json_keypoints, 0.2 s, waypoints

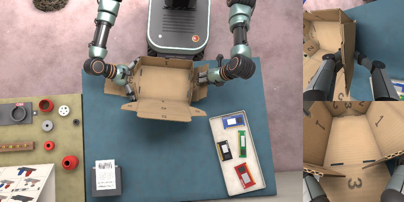R 597 -182 876, 6 80 -60, 100 -8 0, 126, tips 0 -102 126, 12 102 128, -12 103 128. L 598 67 947, 5 -42 -90, 4 91 -42, 0, tips 0 7 144, 12 -7 146, -12 -6 145. Base. Camera 877 -123 2161, -15 -1 -99, -7 100 0
{"right": {"points": [589.4, -278.4, 947.4, 524.0, -177.0, 875.5, 669.6, -188.0, 875.8], "thumb": [0.0, -101.8, 125.6], "index": [11.5, 102.3, 128.5], "middle": [-11.5, 102.8, 128.5]}, "left": {"points": [592.1, 117.3, 1055.1, 598.7, 75.7, 942.3, 597.9, 57.6, 950.7], "thumb": [0.0, 6.8, 144.4], "index": [11.5, -6.6, 145.8], "middle": [-11.5, -6.5, 145.5]}, "base": [0.0, 0.0, 0.000]}

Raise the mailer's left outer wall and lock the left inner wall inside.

{"right": {"points": [588.3, -276.2, 948.0, 520.7, -176.4, 875.9, 666.6, -184.6, 875.8], "thumb": [0.0, -91.8, 134.2], "index": [11.5, 100.3, 129.9], "middle": [-11.5, 90.8, 135.5]}, "left": {"points": [592.2, 116.1, 1049.9, 598.7, 73.9, 937.3, 597.9, 55.8, 945.8], "thumb": [0.0, -19.3, 128.4], "index": [11.5, 17.5, 131.8], "middle": [-11.5, 17.8, 131.2]}, "base": [0.2, 0.5, -0.001]}
